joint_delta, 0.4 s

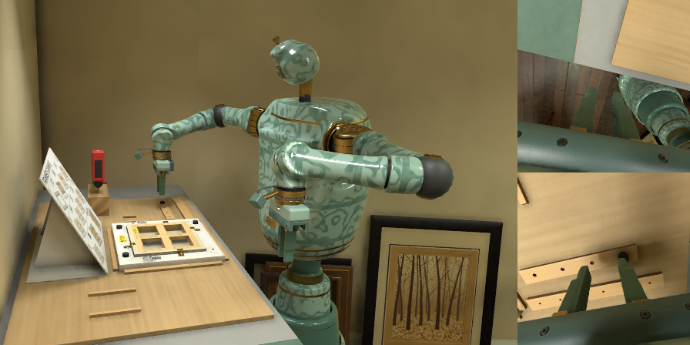R joints 108 93 -116 112 -124 92 2, 341 -489 963, 1 0 -100, -18 -98 0, 36. L joints 81 84 -73 123 -127 114 -8, 358 391 1045, 0 0 -100, -16 -99 0, 21. Torso joints 367. Base. Camera 925 1208 1450, -50 -84 -22, -86 50 5

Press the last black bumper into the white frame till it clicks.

R485536504475497490447500 L500500500500499501500500 B500500500
